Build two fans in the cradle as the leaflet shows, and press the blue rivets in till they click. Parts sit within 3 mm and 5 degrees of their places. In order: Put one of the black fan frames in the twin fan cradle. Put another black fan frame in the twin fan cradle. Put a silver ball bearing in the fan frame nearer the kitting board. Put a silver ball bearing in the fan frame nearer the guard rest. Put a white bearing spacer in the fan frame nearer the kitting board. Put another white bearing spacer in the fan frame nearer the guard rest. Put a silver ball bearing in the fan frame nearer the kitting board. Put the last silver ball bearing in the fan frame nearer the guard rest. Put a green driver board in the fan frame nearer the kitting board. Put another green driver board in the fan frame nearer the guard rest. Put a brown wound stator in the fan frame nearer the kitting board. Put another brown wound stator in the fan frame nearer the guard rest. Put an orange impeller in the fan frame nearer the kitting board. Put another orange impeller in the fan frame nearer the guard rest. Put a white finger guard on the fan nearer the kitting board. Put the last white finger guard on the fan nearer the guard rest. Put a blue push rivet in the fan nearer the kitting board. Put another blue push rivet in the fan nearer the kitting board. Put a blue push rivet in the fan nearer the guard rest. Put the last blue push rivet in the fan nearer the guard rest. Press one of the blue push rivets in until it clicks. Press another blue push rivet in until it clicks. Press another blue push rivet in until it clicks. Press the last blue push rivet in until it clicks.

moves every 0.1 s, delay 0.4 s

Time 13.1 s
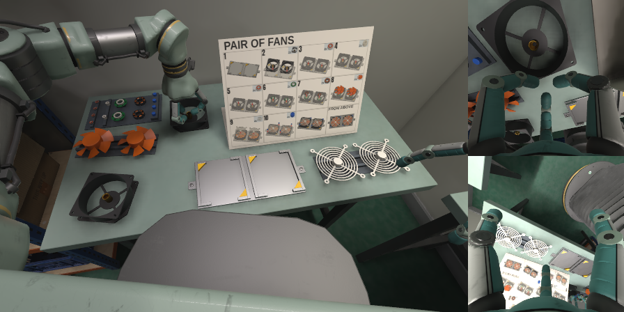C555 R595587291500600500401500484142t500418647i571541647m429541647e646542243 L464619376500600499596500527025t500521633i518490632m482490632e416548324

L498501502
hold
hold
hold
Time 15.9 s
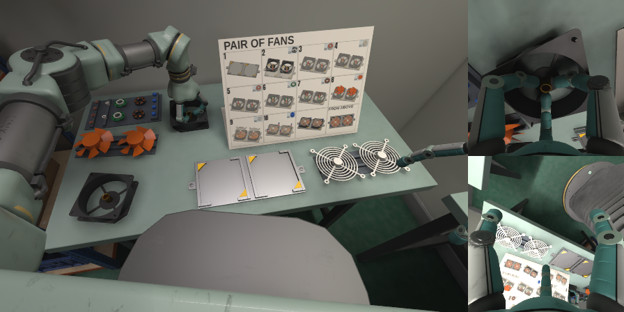C555 R595587290500600500401500484142t500418647i571541647m429541647e646542243 L463633383500600500596500527025t500521633i518490632m482490632e424557326

Lt500500499i499500500m501500500
Lt500498498i497502498m503501498
Li498501498m502501498
Lt500498499
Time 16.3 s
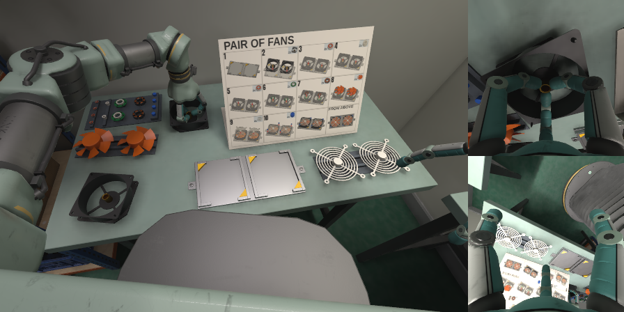C555 R595587290500600500401500484142t500418647i571541647m429541647e646542243 L463633384500600500596500527015t500515633i513492633m487492633e424557326

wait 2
L499497498
L499495498i498502498
L499490499
L499484499500499500500
L499474499500493500500
L500466497500486500500
L501460490500480500500
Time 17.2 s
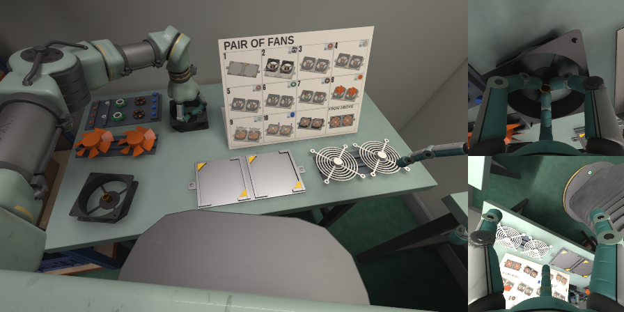C555 R595587290500600500401500484142t500418647i571541647m429541647e646542243 L463632383500600500596500527014t500515632i514492632m487492632e424557326

L502458480500476500500
L504466465500474500500m502502498
L506476453500473500500
L508487445500473500500
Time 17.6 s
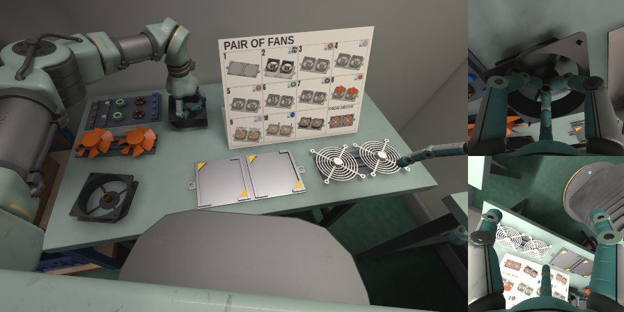C555 R595587290500600500401500484142t500418647i571541647m429541647e646542243 L463625383500600500594500534014t500515632i514493632m487492632e423552326

L509494442500472500500
L512497441500472500500
L514498441499472500500
L519499442499472500500e491512497
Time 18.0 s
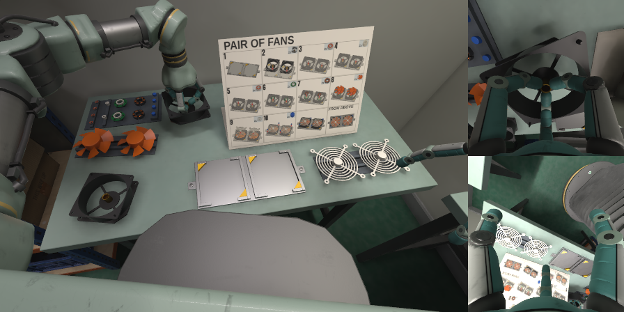C555 R595587290500600500401500484142t500418647i571541647m429541647e646542243 L465616374500600500582500558014t500515632i514493632m487493632e414546323

L523499444499472500500
L527499446499472500500
L531498449500472500500
L534499451500472500500
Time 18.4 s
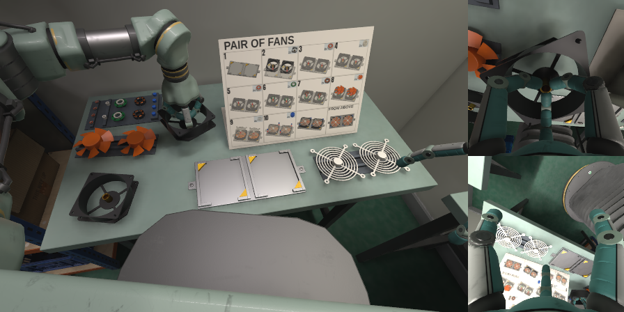C555 R595587291500600500401500484142t500418647i571541647m429541647e646542243 L469615356500600501562500578014t500515632i514493632m487493632e408548320

L537501453500472500500
L537505455500471500500
L535510458500472499500
L528517466500472499500
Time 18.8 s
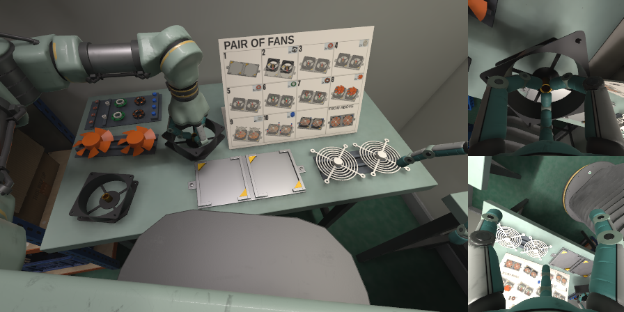C555 R595587291500600500401500484142t500418647i571541647m429541647e646542243 L477615340499600500537500593014t500515632i514493632m487493632e411552322

L520523475499473499500
L511524485499474500500
L505521492499476500500
L501514496500483500500
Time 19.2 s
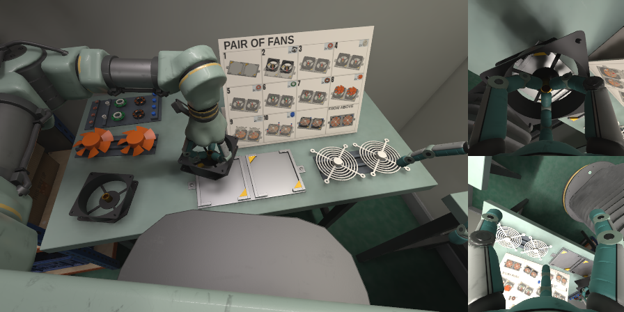C555 R595587291500600500401500484142t500418647i571541647m429541647e646542244 L488617327499600500508500600014t500515632i514493632m487493632e419558325

hold
L499502499
hold
hold
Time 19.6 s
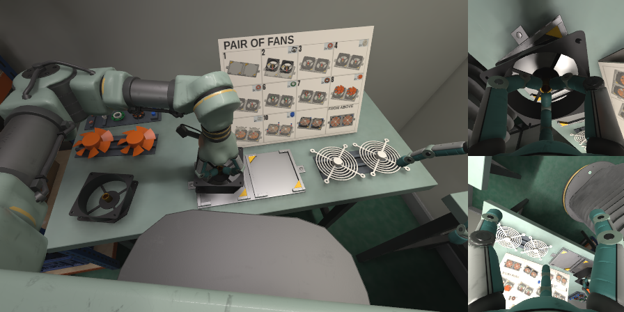C555 R595587291500600500401500484142t500418647i571541647m429541647e646542244 L492624322499600499481501598014t500515632i514493632m487493632e423566325

hold
hold
L498503497499496503500
L497507496498493506500
